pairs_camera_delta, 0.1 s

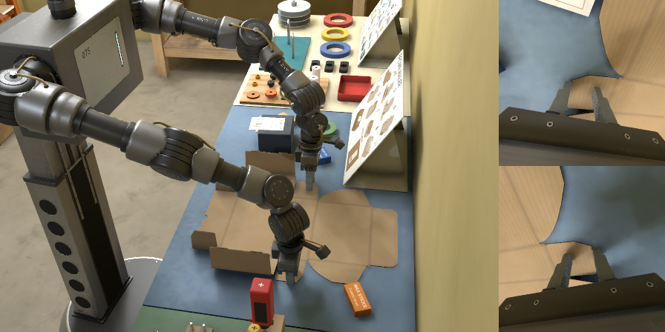R 109 275 1424, 9 71 70, -20 70 -68, 37. L 186 52 1710, 3 87 50, -21 49 -85, 36. Base. Camera 1103, -6 -79 -61

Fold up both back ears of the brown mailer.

R: position x=+3 y=-4 z=+5 rotation rx=+0.2 ry=-0.1 rz=+0.0 grip=-1 | L: position x=-1 y=+5 z=-5 rotation rx=-0.3 ry=-0.1 rz=+0.1 grip=-1 | base forward=+0 left=+0 turn_left=+0.0
